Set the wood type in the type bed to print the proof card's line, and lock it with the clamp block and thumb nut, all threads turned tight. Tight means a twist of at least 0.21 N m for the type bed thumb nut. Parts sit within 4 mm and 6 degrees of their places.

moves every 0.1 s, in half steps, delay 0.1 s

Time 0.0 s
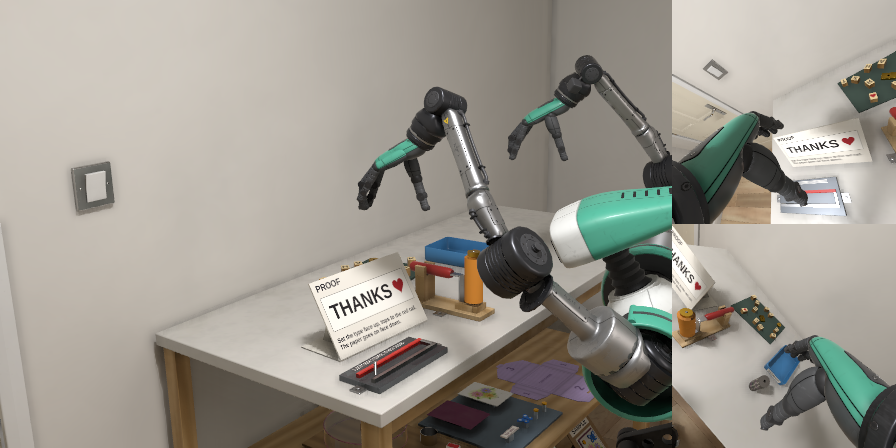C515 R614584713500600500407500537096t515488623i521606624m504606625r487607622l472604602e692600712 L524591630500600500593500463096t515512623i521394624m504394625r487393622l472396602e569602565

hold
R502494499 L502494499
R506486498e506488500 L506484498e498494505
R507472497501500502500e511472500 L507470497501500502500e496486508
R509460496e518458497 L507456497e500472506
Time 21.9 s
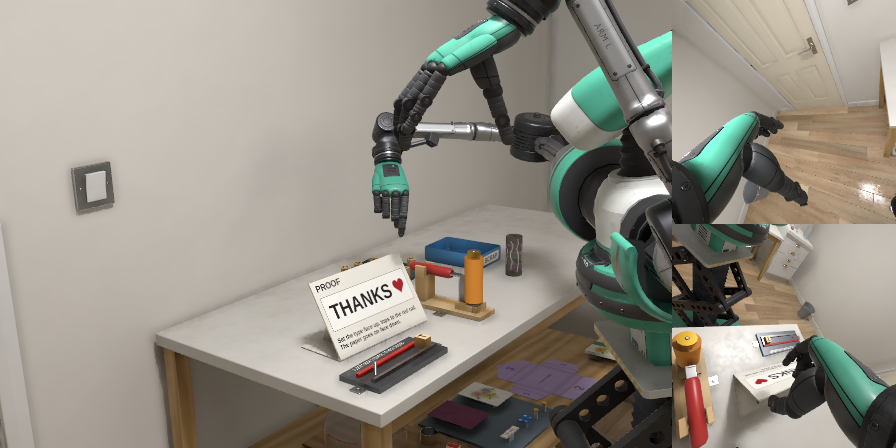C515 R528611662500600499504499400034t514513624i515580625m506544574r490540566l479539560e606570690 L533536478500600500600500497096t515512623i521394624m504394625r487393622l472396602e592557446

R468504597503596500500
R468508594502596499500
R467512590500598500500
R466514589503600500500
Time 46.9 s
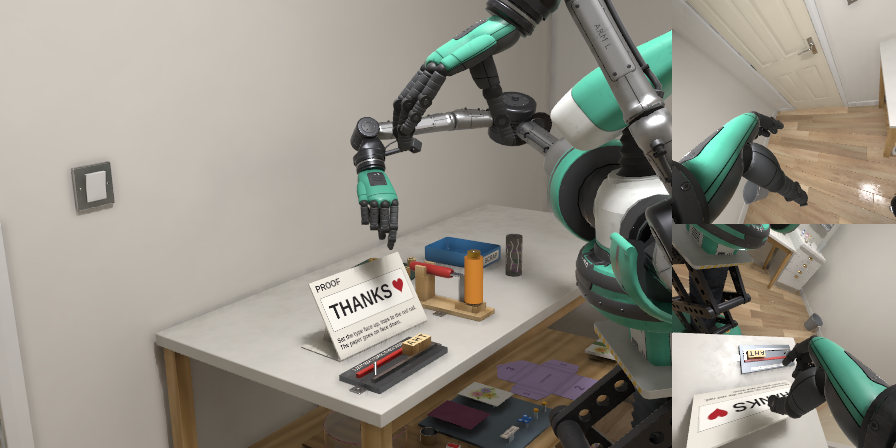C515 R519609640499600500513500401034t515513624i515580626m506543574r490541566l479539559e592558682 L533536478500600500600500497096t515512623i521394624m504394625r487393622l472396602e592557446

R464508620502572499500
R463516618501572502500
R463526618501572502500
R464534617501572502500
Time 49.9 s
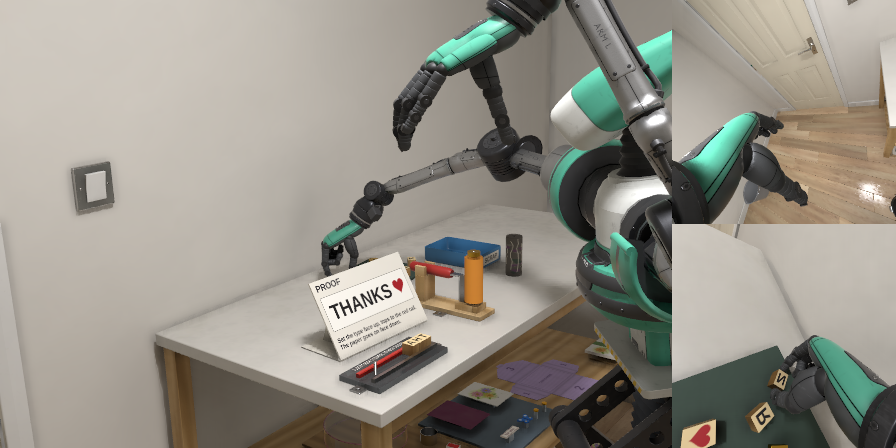C515 R495654718499600500400499496018t515523624i515568626m506543574r490540566l479539559e589578685 L533536478500600500600500497096t515512623i521394624m504394625r487393622l472396602e592557446

R500500500t500504500i500493500
Rt500502500i500496499
R500496500t501509498i502490497m500500498r500500499l500500499
R500490500t501516495i502485494m500500497r500500497l500500497
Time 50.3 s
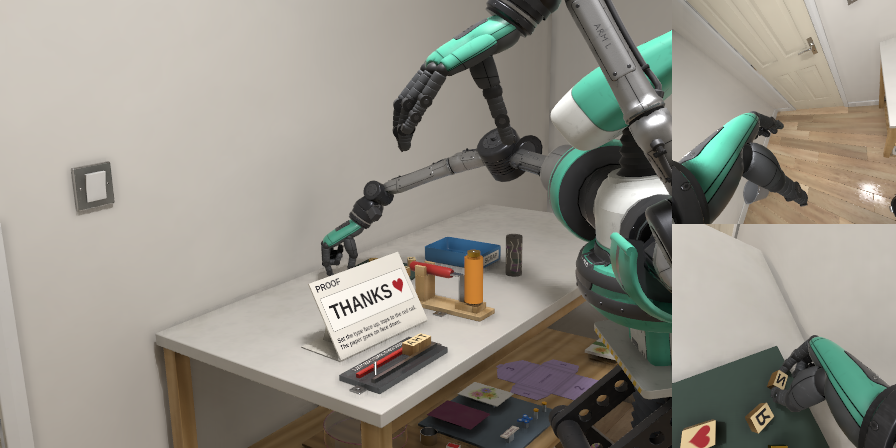C515 R495654718499600500400499496013t515525625i515563626m506543574r490540566l479539559e589578685 L533536478500600500600500497096t515512623i521394624m504394625r487393622l472396602e592557446

R500472500t502518495i503483494l501500497
R502458499t502519495i503482494m500500497r500500497
R503458500t501519495m500500497r500500497l501501498e508476501 Le500500500
R502468499m500500497l500500498
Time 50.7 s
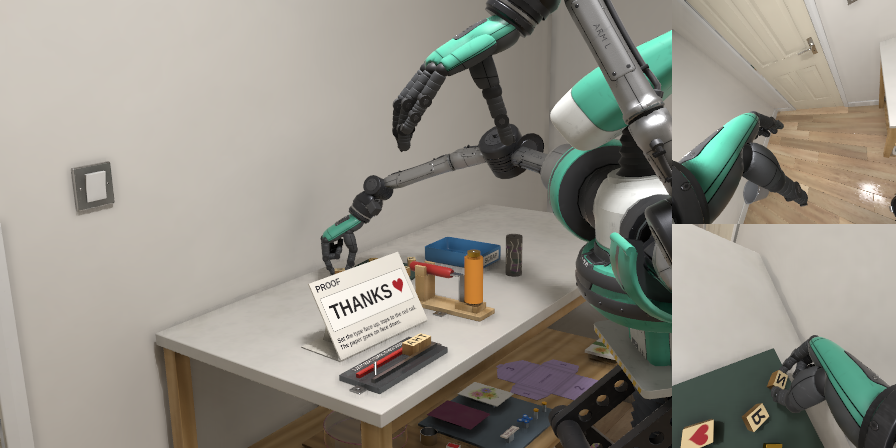C515 R495650718499600500400499496012t515526624i516562626m506544571r491540563l479539556e590576686 L532536478500600500600500497096t515512623i521394624m504394625r487393622l472396602e592557446

R500482500m500500497r499500497l500500498
Rt502519495m500500497l500500498
Rm500500497r500501497l500501498
hold
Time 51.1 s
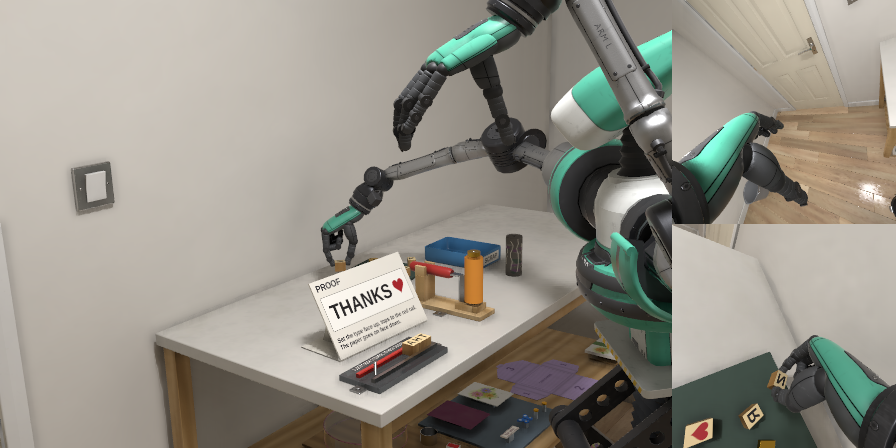C515 R495646718499600500400499496011t515526624i516562626m506544567r490540559l479540554e591573686 L533536478500600500600500497096t515512623i521394624m504394625r487393622l472396602e592557446

R500498500t502518495m500500497r500501498l500501498
hold
hold
Rt503518495m500501499r500501499l500501499
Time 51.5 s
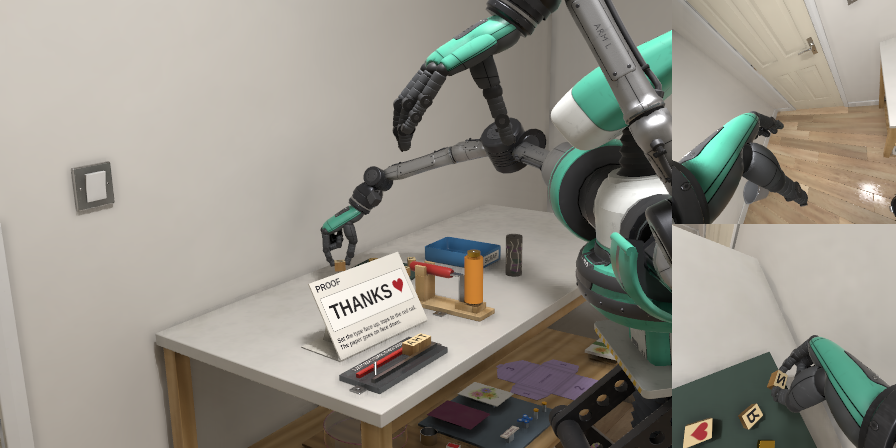C515 R495645718499600500400499496011t515527624i516562626m506544564r490541557l478541551e591573686 L533536478500600500600500497096t515512623i521394624m504394625r487393622l472396602e592557446

hold
R502486499
R502464496
R504434486500504500500
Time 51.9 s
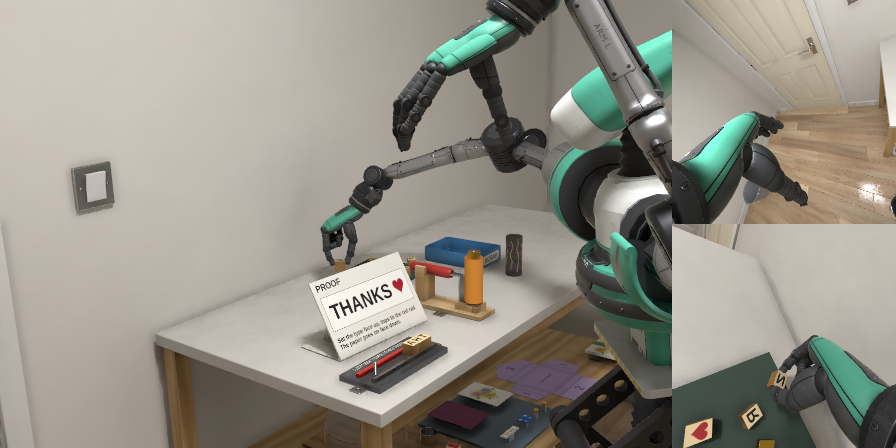C515 R495644718499600500400499496012t515526624i516562626m506545563r490542556l478542551e591573686 L532536478500600500600500497096t515512623i521394624m504394625r487393622l472396602e592557446

R508410466502506499500
R513398446502510499500
R519400425500514500500e555430496
R523412405499518498500e553420485
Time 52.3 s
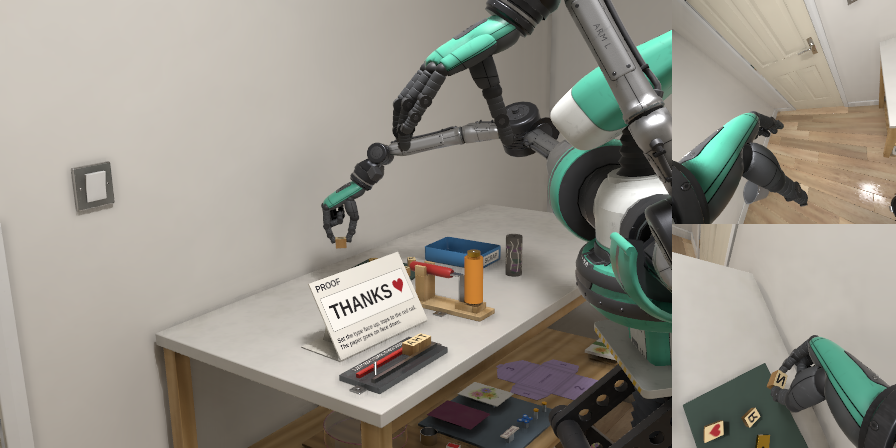C515 R496627711499600501400499501012t516526624i516562626m506545563r490542556l478542551e598565687 L533536478500600500600500497096t515512623i521394624m504394625r487393622l472396602e592557446

R527426391499522498500e546406470
R530442380500524497500e536396453
R532452376500526497500e525390435
R535466373499526498500e521410436
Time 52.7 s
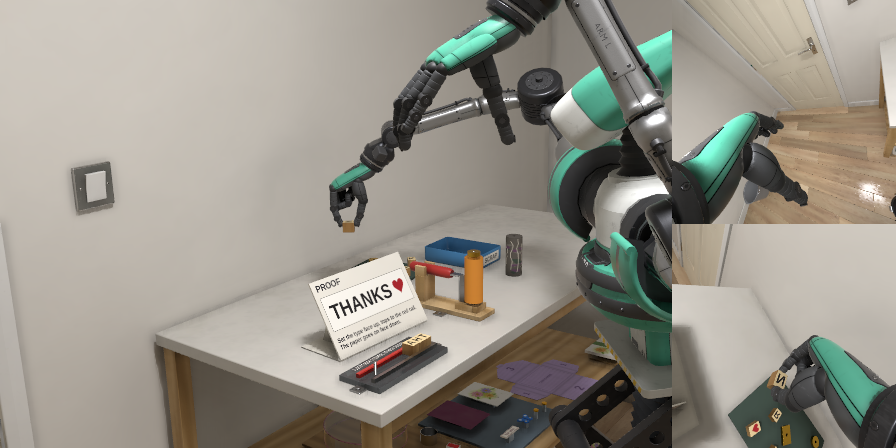C515 R502613689499600500401499516012t516526624i516562626m506545563r490542556l478542551e608547682 L533536478500600500600500497096t515512623i521394624m504394625r487393622l472396602e592557446

R534476372499526498500e519440452
R534488369499526498500e513468472
R531494369499526498500e502488490
R531502369499526498500e487504501
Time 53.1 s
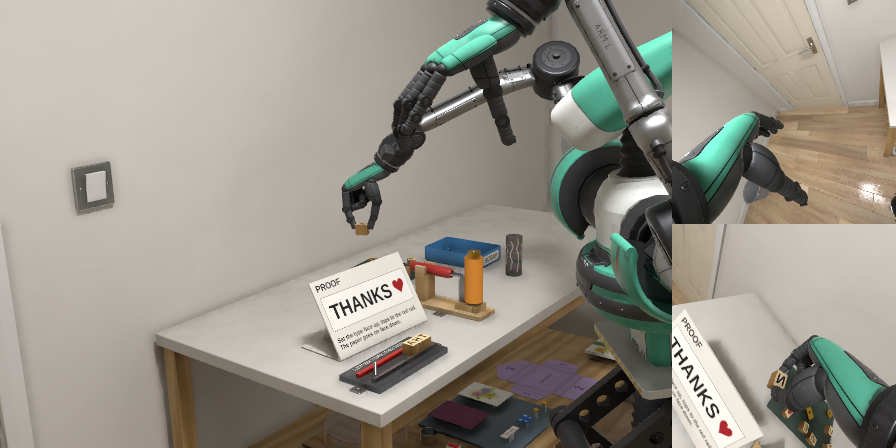C515 R509609663500600500406500533012t516526624i516562626m506545563r490542556l478542551e612533671 L533536478500600500600500497096t515512623i521394624m504394625r487393622l472396602e592557446

R531512369497526500500e467514508
R530522370498526501500e447518504
R529530373498526501500e427518495
R530546377499526498500e408522483
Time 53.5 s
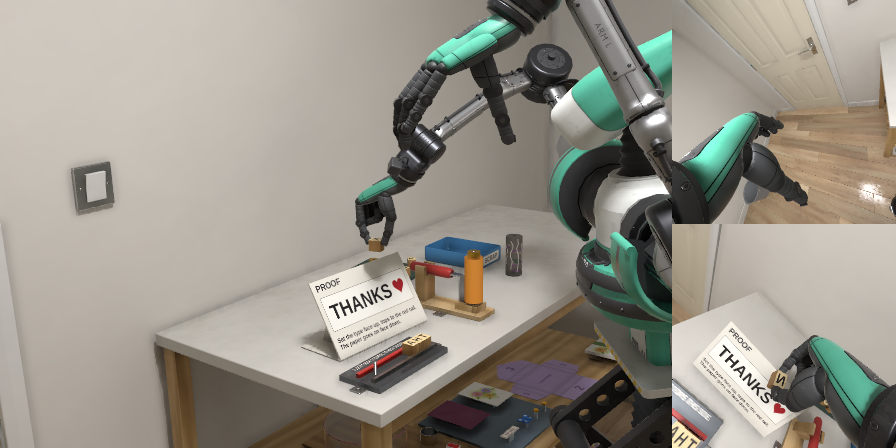C515 R516611637499600500413499549012t516526624i516562626m506545563r490542556l478542551e606534671 L533536478500600500600500497096t515512623i521394624m504394625r487393622l472396602e592557446

R527556383497524500500e394528473
R525570390497522500500e385540466
R522584401498520501500e380558464
R519594419497516500500e389578467
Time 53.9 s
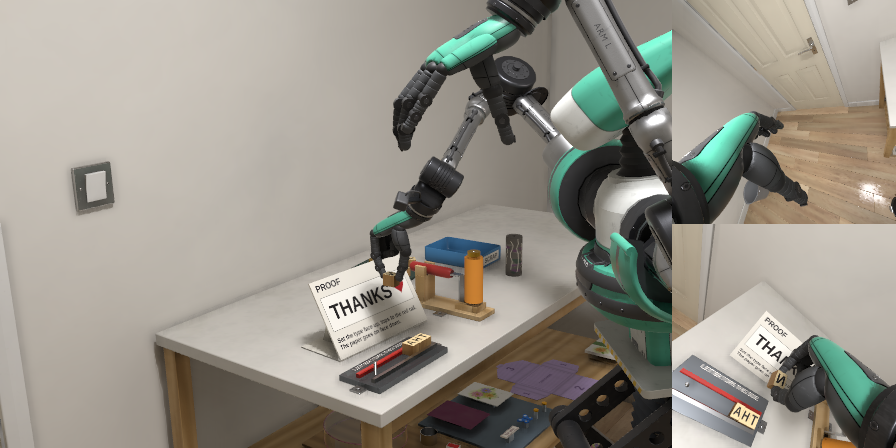C515 R522623614500600500422500563012t516526624i516562626m506545563r490542556l478542551e586539666 L533536478500600500600500497096t515512623i521394624m504394625r487393622l472396602e592557446

R514596443497510500500e411588480
R508586466497506500500e437572483
R505570485
R503546495
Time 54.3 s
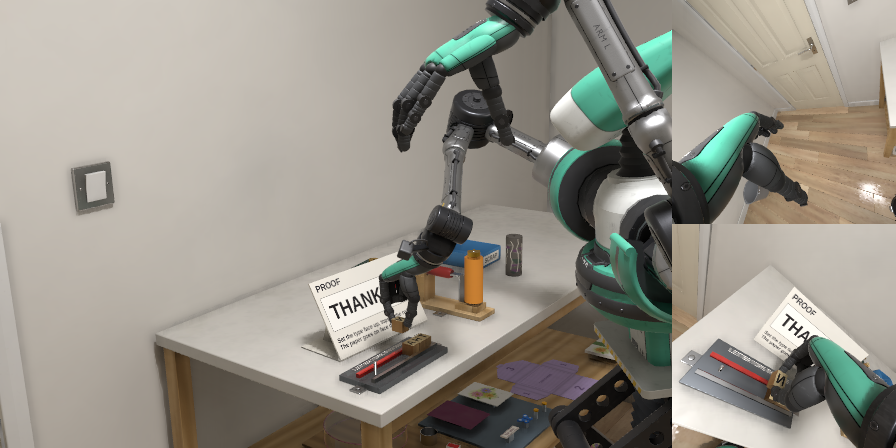C515 R524642603500600499427500568012t516526624i516562626m506545563r490542556l478542551e567555660 L532536478500600500600500497096t515512623i521394624m504394625r487393622l472396602e592557446

hold
R502506499
hold
hold
hold
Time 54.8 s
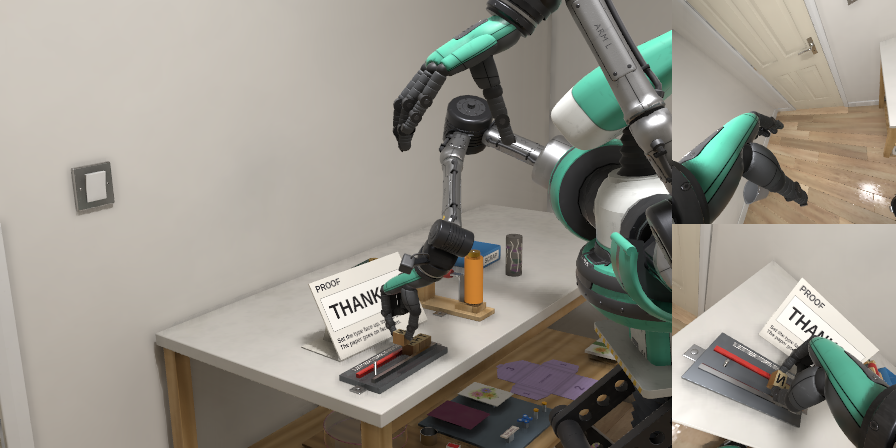C515 R525646603500600499427501568012t516526624i516562626m506545563r490542556l478542551e565557658 L533536478500600500600500497096t515512623i521394624m504394625r487393622l472396602e592557446

R503508500500496500500
R504518499502492499500
R504526499
R502526499
R501522502
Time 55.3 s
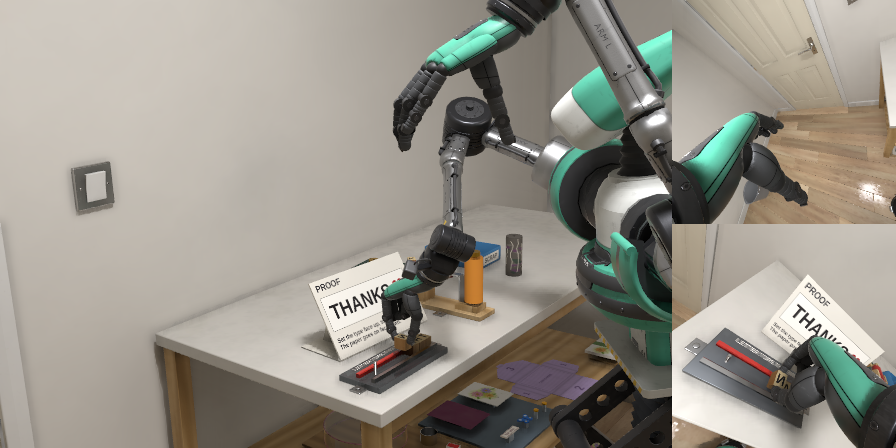C515 R525649603500600499424501565012t516526624i516562626m506545563r490542556l478542551e564558658 L533536478500600500600500497096t515512623i521394624m504394625r487393622l472396602e592557446

R504518505
R507512508
R507508508
R504506505
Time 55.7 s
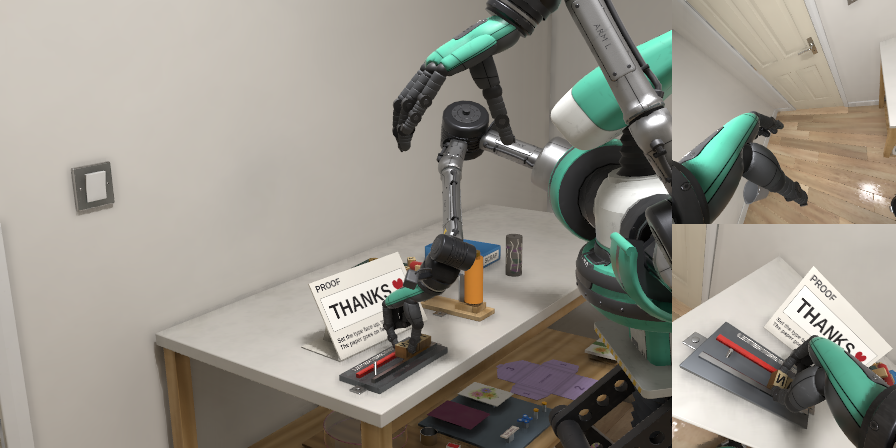C515 R526653603500600499424501565012t516526624i516562626m506545563r490542556l478542551e563560658 L533536478500600500600500497096t515512623i521394624m504394625r487393622l472396602e592557446

R501504502
hold
hold
hold
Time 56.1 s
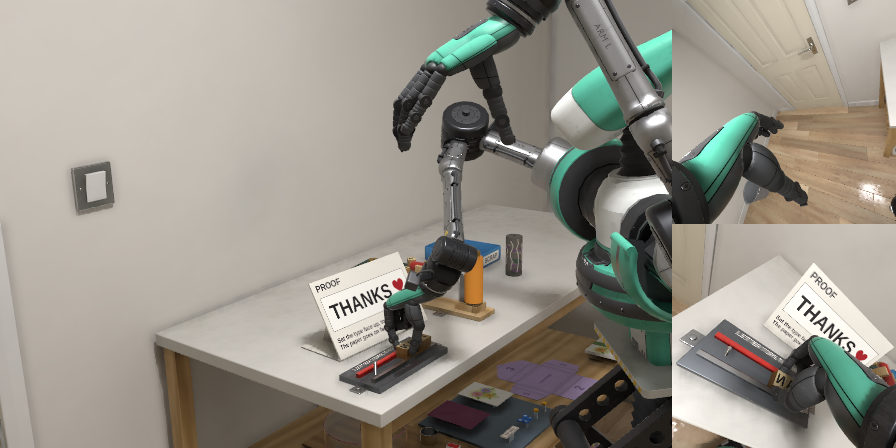C515 R526654604500600499424501565013t516526625i516562626m506545563r490542556l478542551e563560658 L533536478500600500600500497096t515512623i521394624m504394625r487393622l472396602e592557446

Rt501510498i501491497
Rt499500500i500499500
Rt500499500i500501500
Rt500498500i500501500
Rt500498500i500502500
Rt500498500i500503500
Rt500493500i500510500m500498503r500500503l500498503
R500500500t500488499i499514499m500499506r500499504
Rt500490500i499513499m500498507r500498508l501498506
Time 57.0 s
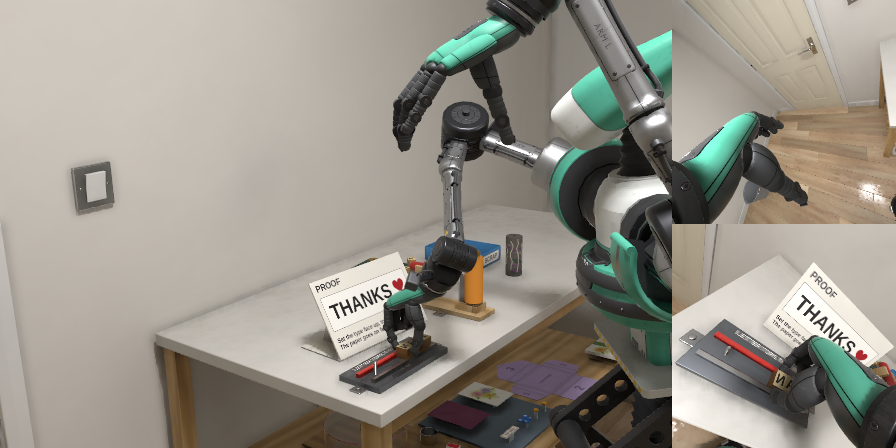C515 R526654604500600499424501565019t515522625i516568626m506544564r490542557l478542551e563560658 L533536478500600500600500497096t515512623i521394624m504394625r487393622l472396602e592557446

Rt499495500m500500506l500500504
Rm500500505l500500502
Rt500501500r500500502l500500502
R500490500r500500502
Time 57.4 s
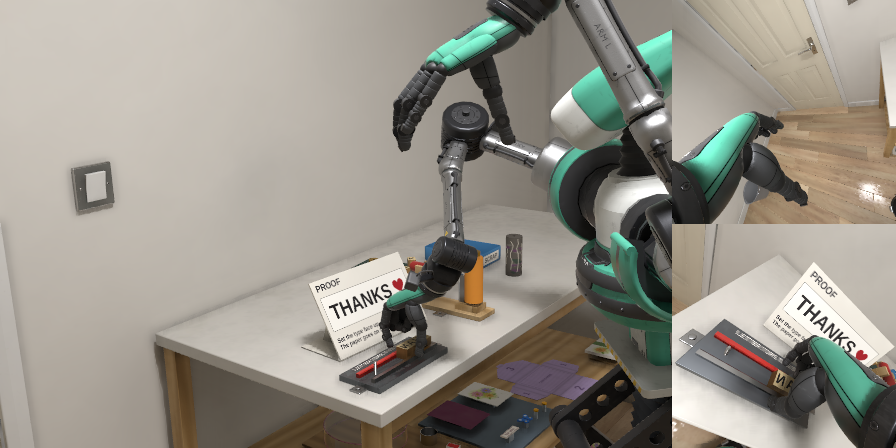C515 R526654604500600499424501565034t515512624i515580625m506543572r490540564l478540557e563560658 L533536478500600500600500497096t515512623i521394624m504394625r487393622l472396602e592557446

R500472500m500500501
R500446503l501500501
R501420507
R500398521500504500500l500500501e550466539
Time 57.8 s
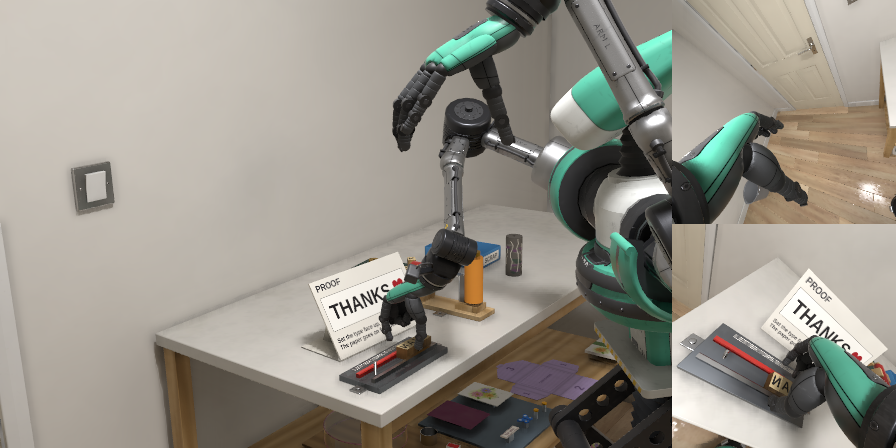C515 R526649604500600499424501565034t515513624i515580625m506543574r490540566l478540558e565558659 L532536478500600500600500497096t515512623i521394624m504394625r487393622l472396602e592557446

R497384540500506500500l500499501
R496384565502508499500
R494394588502512499500
R495412606500516500500
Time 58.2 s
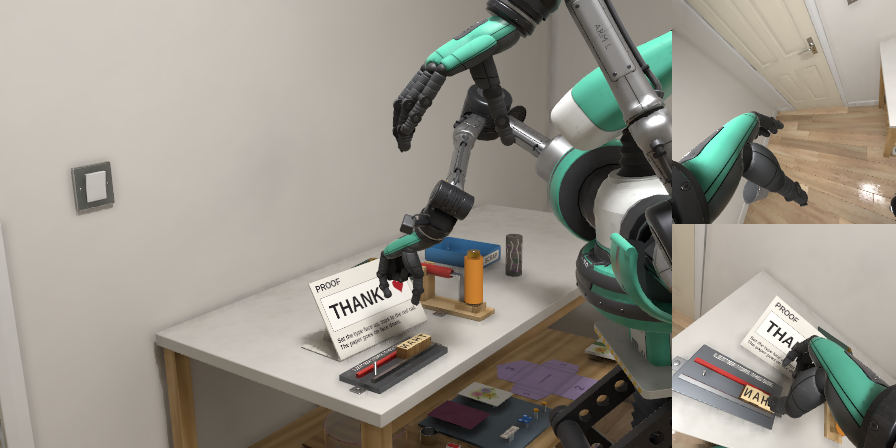C515 R525627611500600499427500568034t515513624i515580625m506543574r490540566l479539559e577551669 L533536478500600500600500497096t515512623i521394624m504394625r487393622l472396602e592557446

R495432622500516500500e586534568
R496450632502518499500e581550565
R497464636502520499500e576558556
R500478639502520499500e569564546
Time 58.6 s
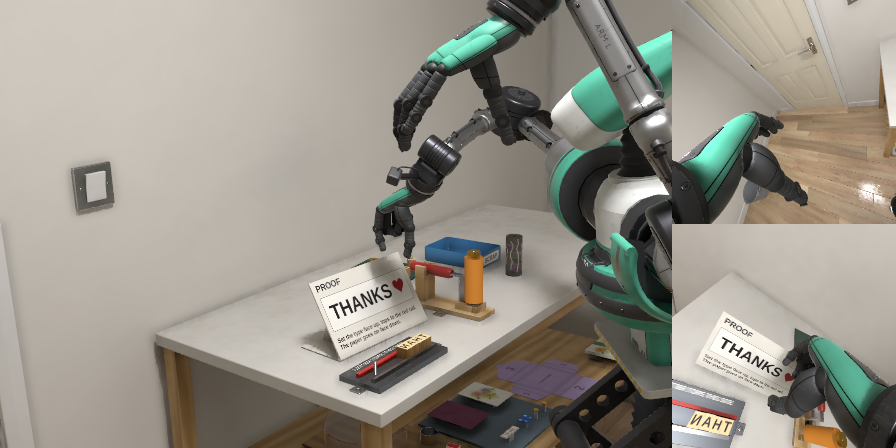C515 R524612634500600499434501575034t515513624i515580625m506543574r490540566l479539560e595557682 L533536478500600500600500497096t515512623i521394624m504394625r487393622l472396602e592557446

R504488641502520499500
R505498642503522500500
R508506642503522500500
R512514641503522500500
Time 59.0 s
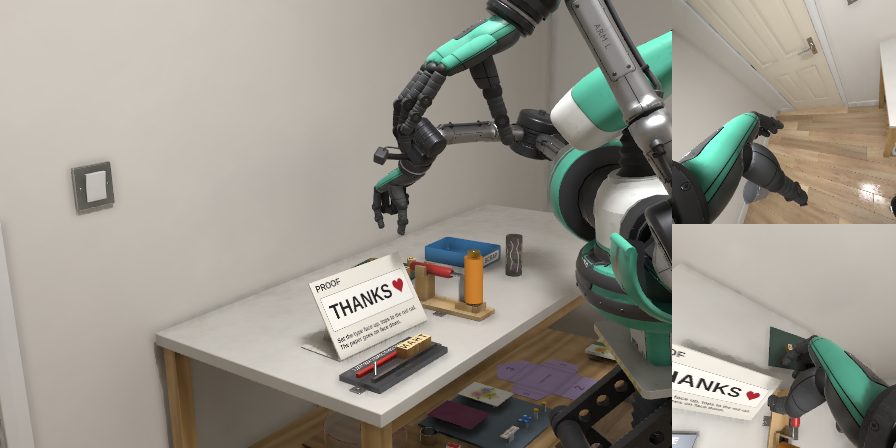C515 R524609662500600499445501584034t515513624i515581625m506543574r490540566l479539560e608570691 L533536478500600500600500497096t515512623i521394624m504394625r487393622l472396602e592557446

R517522640502522499500
R518528639503522500500
R521534639503522500500
R524540636503522500500
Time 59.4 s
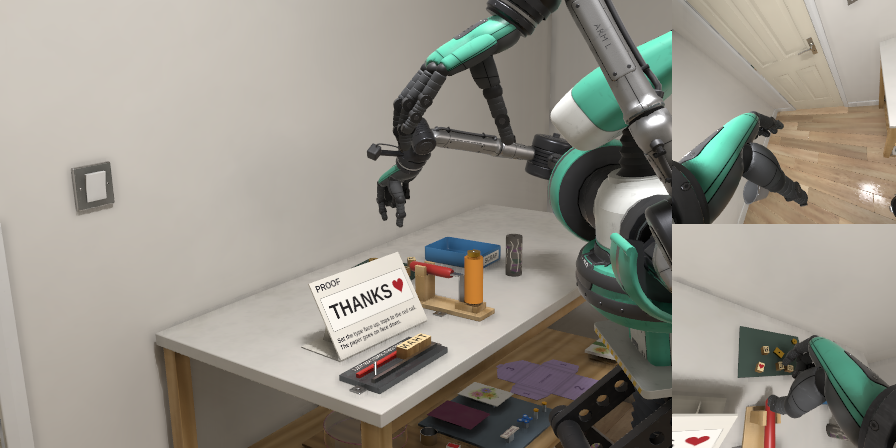C515 R526613689500600499458501591034t515513624i515581625m506543574r490540566l479539560e617584693 L533536478500600500600500497096t515512623i521394624m504394625r487393622l472396602e592557446

R528546632503522500500e527540497
R531552630503522500500
R534558627503522500500
R536566623503522500500
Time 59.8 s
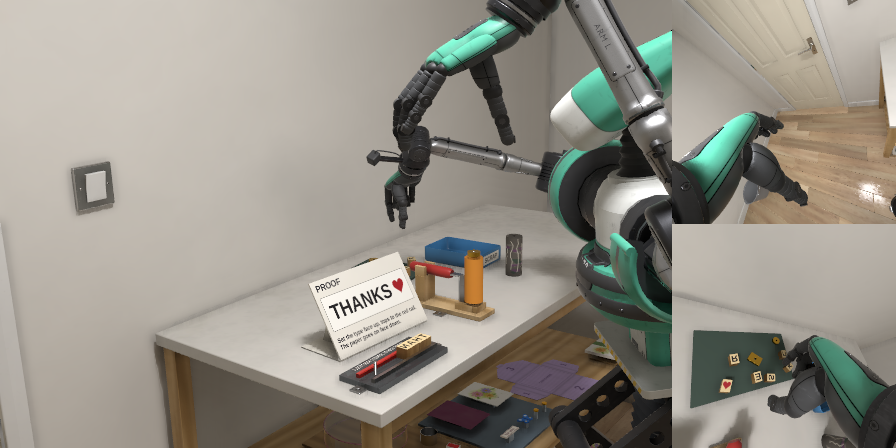C515 R531621716500600499471501596034t515513624i515581625m506543574r490540566l479539560e622593693 L533536478500600500600500497096t515512623i521394624m504394625r487393622l472396602e592557446

R536574617503522500500
R535576603503518500500
R530578583503514500500
R522570558503510500500e503498500
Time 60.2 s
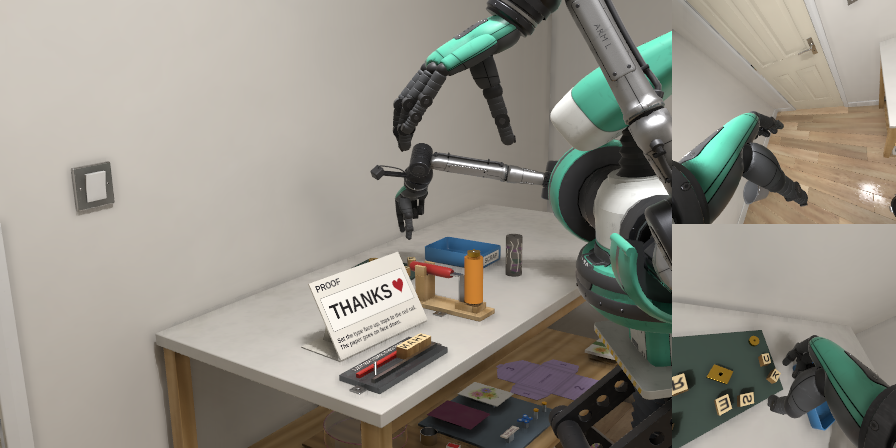C515 R538635738500600499484501599034t515513624i515581625m506543574r490540566l479539560e625597692 L533536478500600500600500497096t515512623i521394624m504394625r487393622l472396602e592557446

R513558533503508500500
R506538516
R502518506
hold
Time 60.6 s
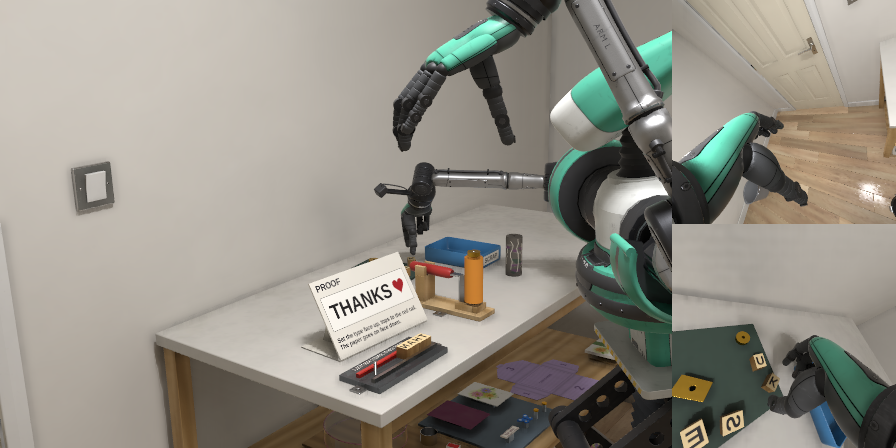C515 R541647746500600499490501599034t515513624i515581625m506543574r490540566l479539560e625597692 L533536478500600500600500497096t515512623i521394624m504394625r487393622l472396602e592557446

hold
R500500500
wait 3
R502510499502506499500t500505500i500495500
R502522499502510499500
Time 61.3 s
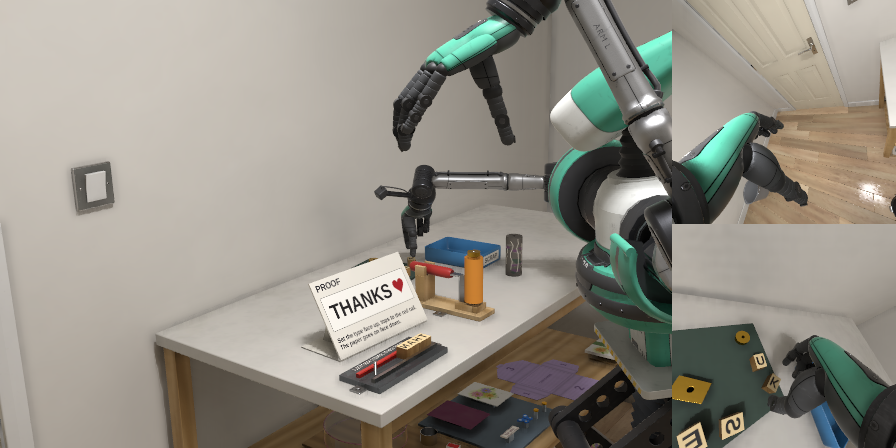C515 R541648747499600500490500599034t515513624i515581625m506543574r490540566l479539560e625597692 L533536478500600500600500497096t515512623i521394624m504394625r487393622l472396602e592557446

R503530500502510499500t500505500i500495500
R503528500t500504500i500495500
R502520499501504502500t500504500i500495500
R500512500t500504500i500496500
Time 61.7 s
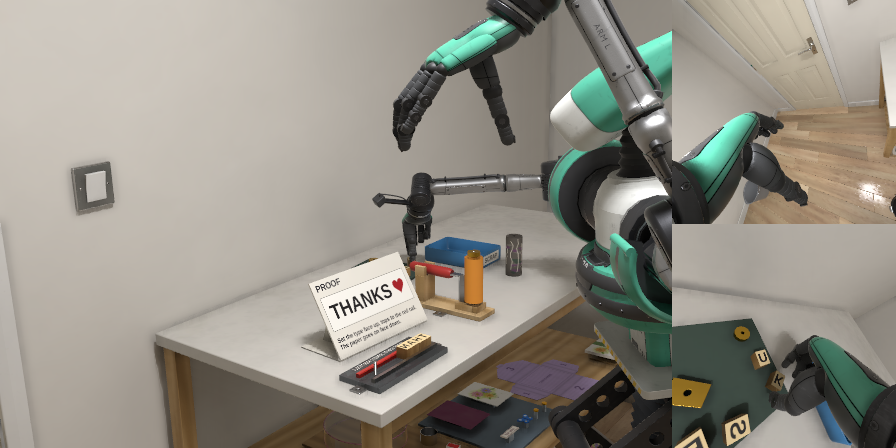C515 R542653747500600501496499600025t515519624i515575625m506543574r490540566l479539560e623595692 L533536478500600500600500497096t515512623i521394624m504394625r487393622l472396602e592557446

Rt500504500i500496500
Rt500504500i500496500
Rt500504500i500496500
Rt500505500i500496500
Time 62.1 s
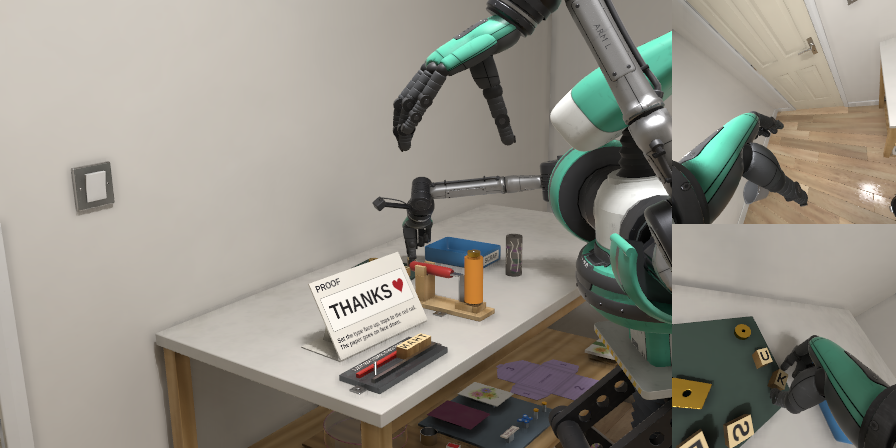C515 R541654747500600501497499600018t515523625i515569625m506543574r490540566l479539560e623595692 L533536478500600500600500497096t515512623i521394624m504394625r487393622l472396602e592557446

Rt500505500i500496500
Rt500505500i500495500
R500496500t500501500i500499500
R500488500t500507498i501493498m500500499r500500499l500501499
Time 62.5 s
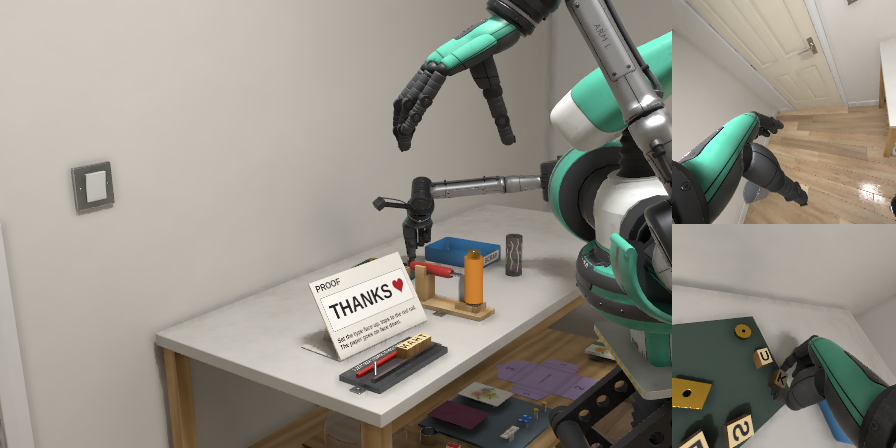C515 R541654747499600501497499600012t515528625i515566626m506543574r490540566l479539560e623595692 L533536478500600500600500497096t515512623i521394624m504394625r487393622l472396602e592557446

R500472500t501514496i502487496m500500497r500500497l501500497
R502460499t501517495i502484495l501500497
R502458499m500500497r500500497l501500497
R502468499t501517495i502483495m500500497r500500497l501500497
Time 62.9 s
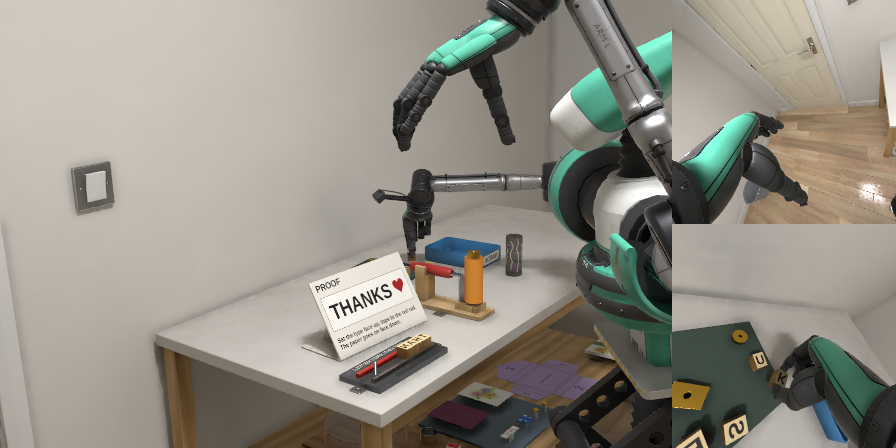C515 R542649747499600501496499600010t515529624i515565625m507543571r490540564l479539557e624596692 L533536478500600500600500497096t515512623i521394624m504394625r487393622l472396602e592557446

R500482500m500500497
Rm500500497r500500497l500500498
hold
Rm500500497r499500497l500501498
hold
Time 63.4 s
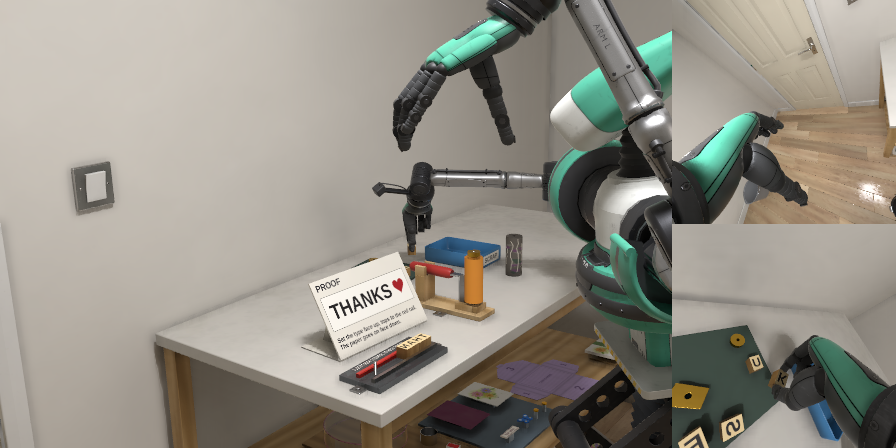C515 R541645747499600501496499600010t515529624i515564625m507543567r491540560l479539554e624596692 L533536478500600500600500497096t515512623i521394624m504394625r487393622l472396602e592557446

Rm500500497r500501498
Rm500501498l500501499
hold
Rm500501499r499501499
R499486498
R498460494m500501499r499501499l500501499
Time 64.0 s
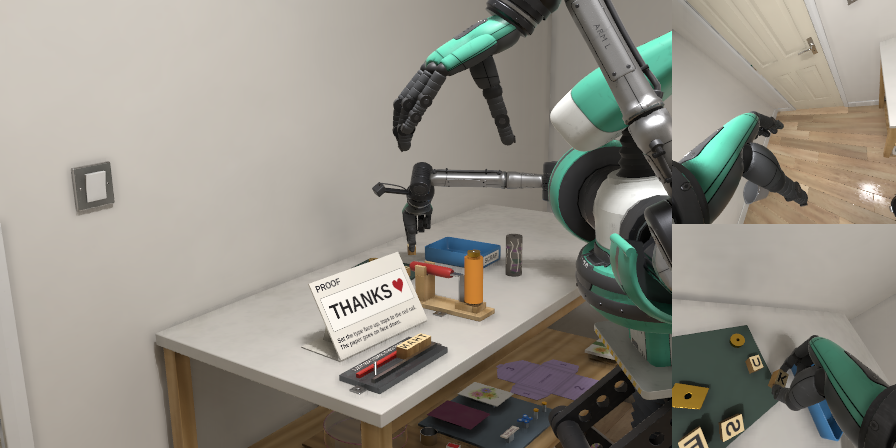C515 R542645747500600501497499600010t515529624i515564625m507544563r490541557l479541552e624596692 L533536478500600500600500497096t515512623i521394624m504394625r487393622l472396602e592557446

R491430481500496500500
R484406461500494500500
R474396435499488498500r500502499
R467400411499482498500
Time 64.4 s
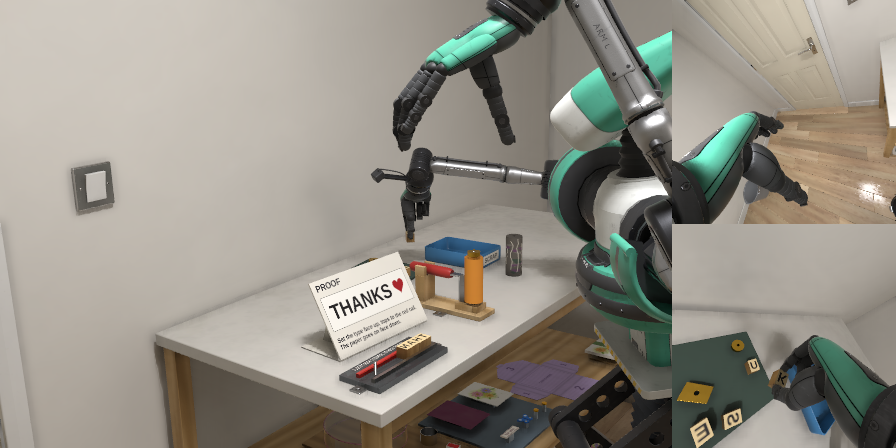C515 R540634743499600501495499600011t515529624i515564625m507545563r490541556l478542551e624596692 L533536478500600500600500497096t515512623i521394624m504394625r487393622l472396602e592557446

R463418394499472498500
R461434383500464500500e494478502
R460448376500454500500
R464460372499444498500
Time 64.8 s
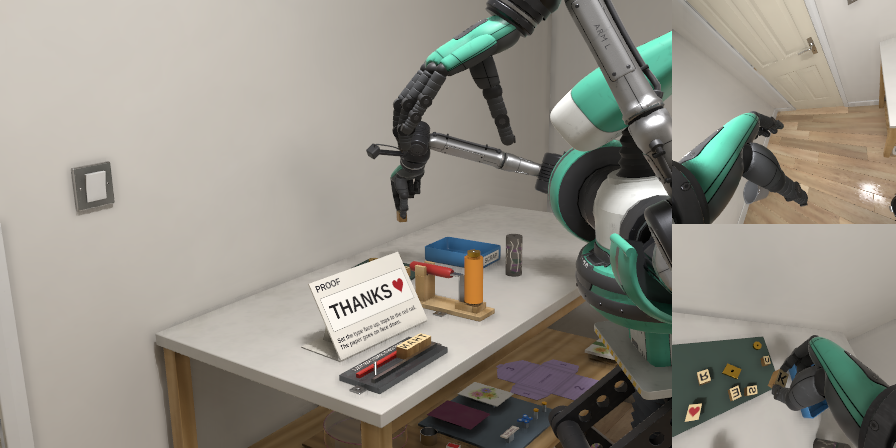C515 R533617723499600502478498597011t515529624i515564625m507545563r490543556l478542551e622592693 L533536478500600500600500497096t515512623i521394624m504394625r487393622l472396602e592557446

R467470372499436498500
R470478372497430500500
R474484374497424500500
R477490377497418500500
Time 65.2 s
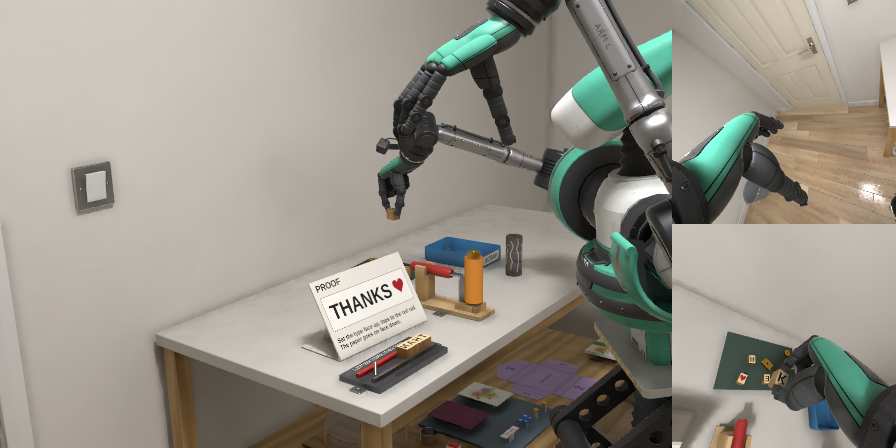C515 R527610701499600502445498584011t515529624i515564625m507545563r490543556l478542551e621591693 L533536478500600500600500497096t515512623i521394624m504394625r487393622l472396602e592557446

R479496380497412500500
R483502381497410500500
R486504384497406500500
R487508386497404500500
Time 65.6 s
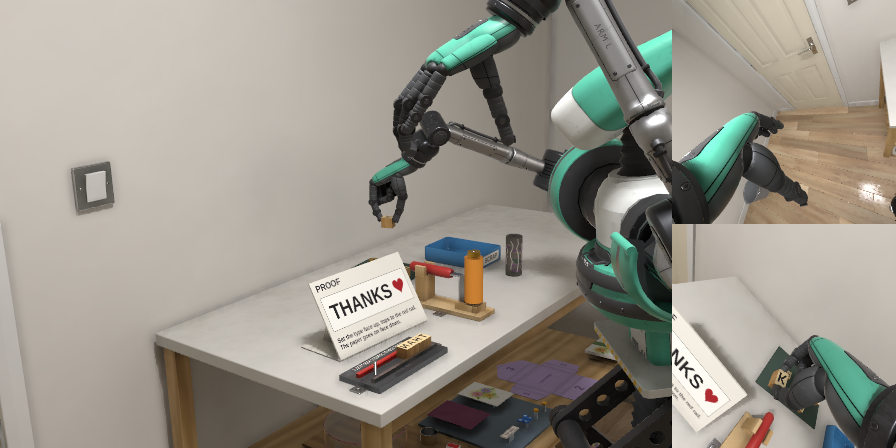C515 R523608674499600501406499535011t515529624i515564625m507545563r490543556l478542551e621592693 L533536478500600500600500497096t515512623i521394624m504394625r487393622l472396602e592557446

R489510390497402500500
R491514393497402500500
R495518398496400498500
R497522399496398498500e455430497
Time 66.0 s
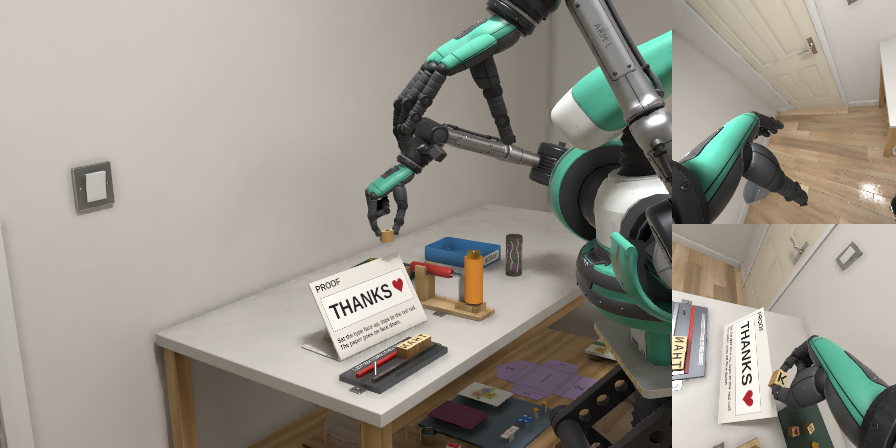C515 R521610652500600501405500470011t515529624i515564625m507545563r490543556l478542551e618586693 L533536478500600500600500497096t515512623i521394624m504394625r487393622l472396602e592557446

R496524402496398498500
R498528403496398501500
R497528406496398501500
R500534409497398500500
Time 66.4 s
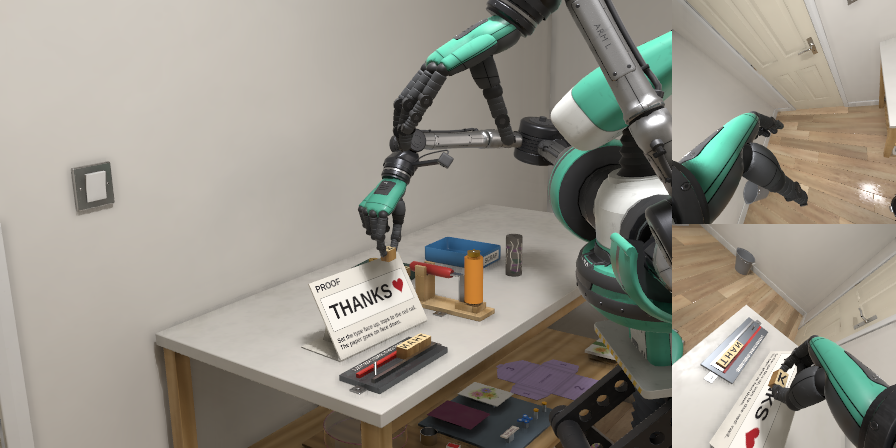C515 R521615633501600501446501416011t515529624i515564625m507545563r490543556l478542551e607570690 L533536478500600500600500497096t515512623i521394624m504394625r487393622l472396602e592557446

R500540409496398498500
R501546411496398498500
R503554415496400498500
R504564419497402500500
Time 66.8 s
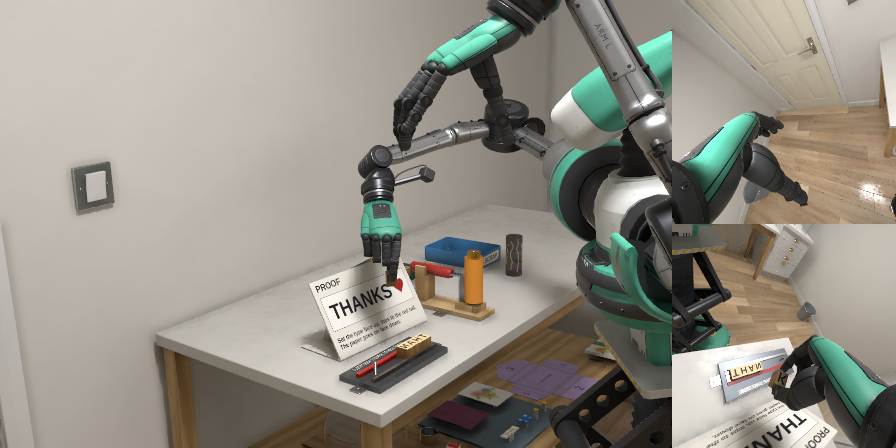C515 R521622615501600501513500401011t515529624i515564625m507545563r490543556l478542551e585561680 L533536478500600500600500497096t515512623i521394624m504394625r487393622l472396602e592557446

R504574429499412498500
R504580444500428500500
R503576460498452501500
R503566479498474501500
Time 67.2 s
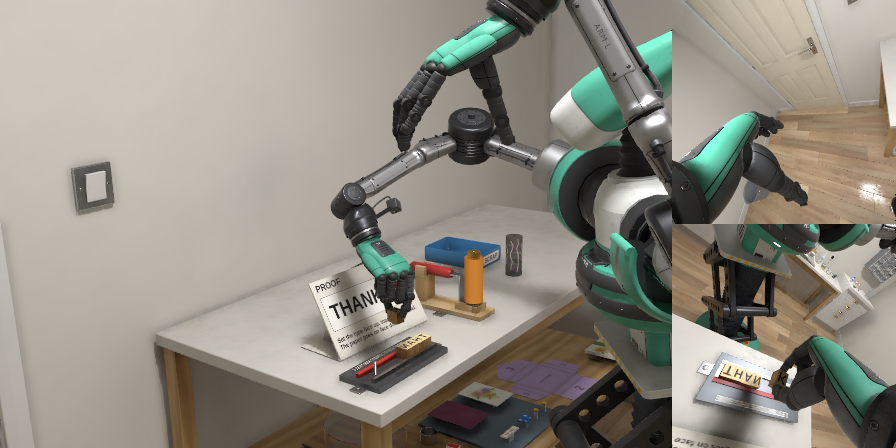C515 R522637601502600501567499426011t515529624i515564625m507545563r490543556l478542551e565565664 L532536478500600500600500497096t515512623i521394624m504394625r487393622l472396602e592557446

R502544493498488501500
R502522499
R500504500
hold
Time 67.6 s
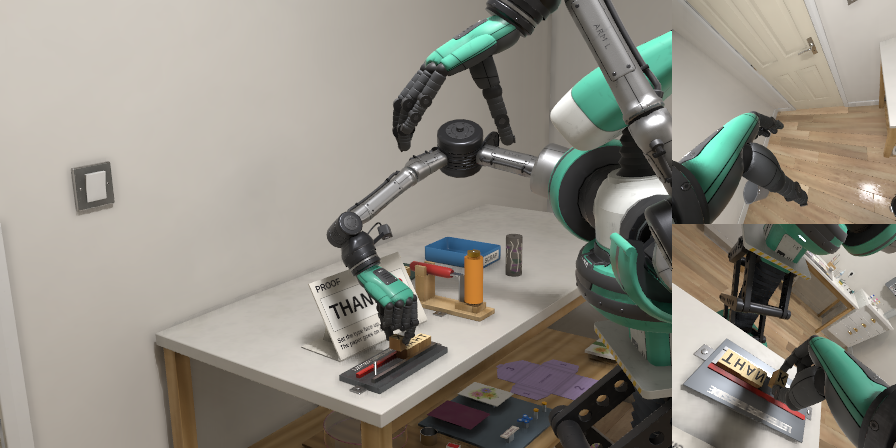C515 R523647598501600500577499436011t515529624i515564625m507545563r490543556l478542551e561569659 L533536478500600500600500497096t515512623i521394624m504394625r487393622l472396602e592557446

hold
hold
R497506503500502500500
R495512504
R495520504500502500500
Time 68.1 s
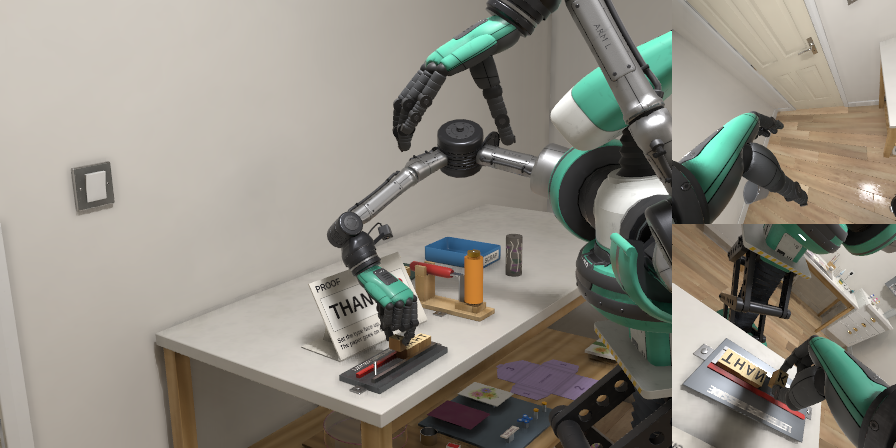C515 R522647598501600500576499435011t515529624i515564625m507545563r490543556l478542551e561570659 L533536478500600500600500497096t515512623i521394624m504394625r487393622l472396602e592557446

R500524503e497504497
R503524503e496502495
R504518505e497500497
R505512506e503500503
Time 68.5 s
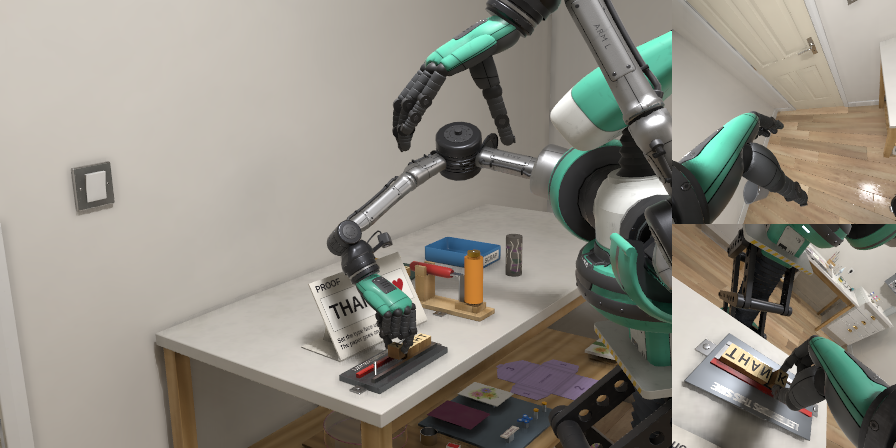C515 R522651598501600500575499434011t515529624i515564625m507545563r490543556l478542551e560571659 L533536478500600500600500497096t515512623i521394624m504394625r487393622l472396602e592557446

R507506508e507498508
R505504506e503498503
R503506503
hold
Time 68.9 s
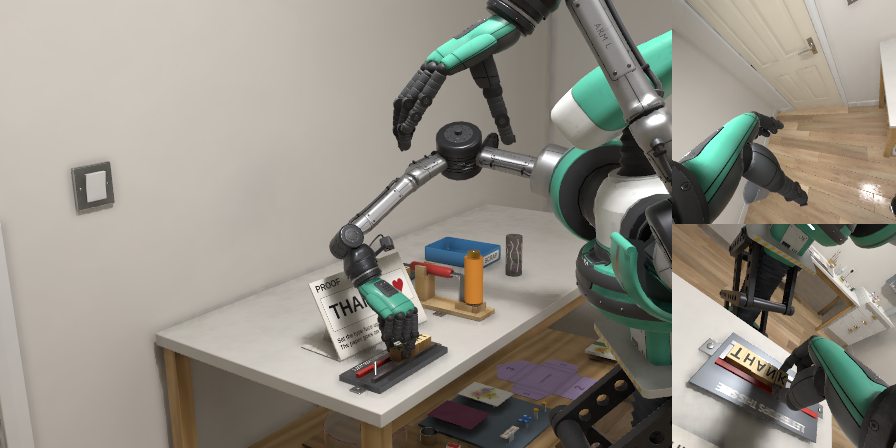C515 R523653600501600500576499434011t515529624i515564625m507545563r490543556l478542551e561571659 L533536478500600500600500497096t515512623i521394624m504394625r487393622l472396602e592557446

hold
hold
hold
Rt502513496i502487496
Rt501504499i501496499
